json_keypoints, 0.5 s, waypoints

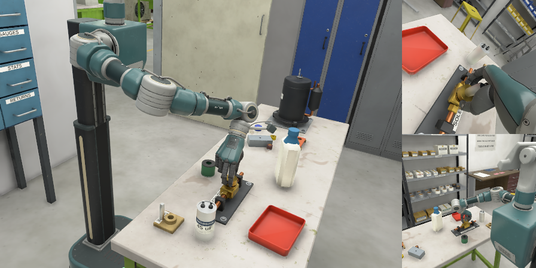R 593 -118 924, 0 0 -100, 0 -100 0, 39, tips 15 19 125, 24 73 126, 6 73 126, -10 40 66, -22 39 60. Base. Camera 854 -996 1525, -36 82 -44, 90 43 7
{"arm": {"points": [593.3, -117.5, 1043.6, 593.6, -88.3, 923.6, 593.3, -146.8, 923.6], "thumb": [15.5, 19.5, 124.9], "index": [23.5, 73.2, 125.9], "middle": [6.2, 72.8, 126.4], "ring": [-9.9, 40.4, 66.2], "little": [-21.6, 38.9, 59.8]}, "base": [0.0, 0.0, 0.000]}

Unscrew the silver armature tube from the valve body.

{"arm": {"points": [593.8, -117.9, 1044.6, 578.4, -102.6, 924.9, 607.8, -130.9, 924.4], "thumb": [16.8, 43.5, 118.5], "index": [22.4, 60.9, 122.8], "middle": [6.1, 60.8, 122.0], "ring": [-9.8, 40.3, 60.9], "little": [-20.0, 39.0, 54.8]}, "base": [0.1, 0.0, 0.000]}
